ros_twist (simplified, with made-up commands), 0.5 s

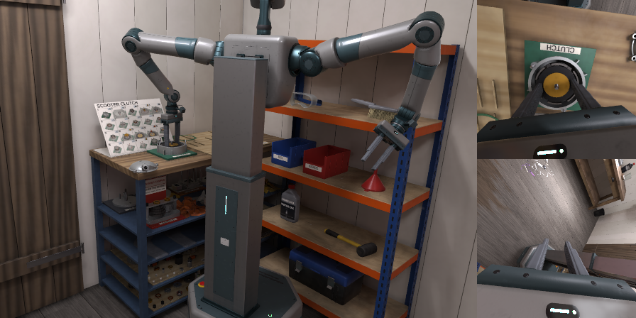R 16 -529 1044, -64 30 -71, -31 74 60, 42. L 74 563 923, 0 0 -100, -100 -5 0, 74. Base. Camera -1505 -943 1470, 80 54 -28, 57 -82 4

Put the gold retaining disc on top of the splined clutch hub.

right_twist: {linear: {x: 0.000, y: 0.001, z: 0.000}, angular: {x: 0.00, y: 0.00, z: 0.00}}
right_gripper: {position: 0.043}
left_twist: {linear: {x: 0.000, y: 0.001, z: 0.050}, angular: {x: 0.00, y: 0.00, z: 0.00}}
left_gripper: {position: 0.074}
cmd_vel: {linear: {x: 0.000, y: 0.000}, angular: {z: 0.000}}
